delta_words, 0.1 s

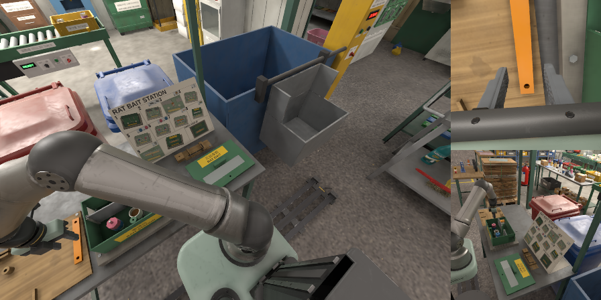R -549 657 92, -1 100 1, 86 0 52, 44. Base. Camera 722, 0 80 59, 100 0 0

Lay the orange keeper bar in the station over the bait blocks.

R left 1 down 8 tipaway 0
